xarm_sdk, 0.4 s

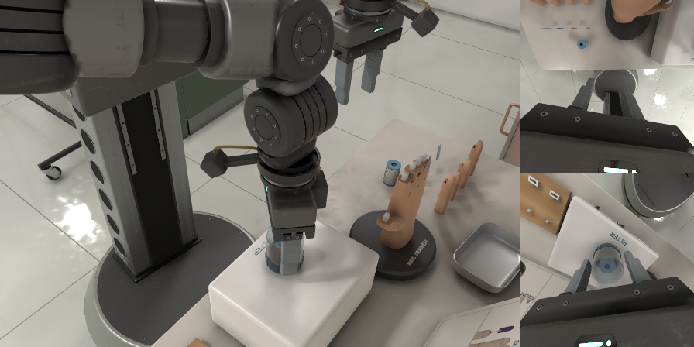R 494 -93 883, 0 0 -100, -82 58 0, 60. L 399 145 975, 0 0 -100, -9 -100 0, 46. Camera 782 -390 1375, -56 50 -66, 67 74 -1
right.set_servo_cartesian([493.7, -92.8, 883.2, -180.0, 0.0, -125.2])
right.set_gripper_position(463)
left.set_servo_cartesian([398.9, 145.3, 975.1, -179.9, 0.2, -4.9])
left.set_gripper_position(355)

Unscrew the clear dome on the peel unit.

right.set_servo_cartesian([494.0, -93.3, 883.2, -180.0, -0.1, -157.4])
right.set_gripper_position(154)
left.set_servo_cartesian([398.9, 145.4, 975.1, -179.9, 0.2, -4.9])
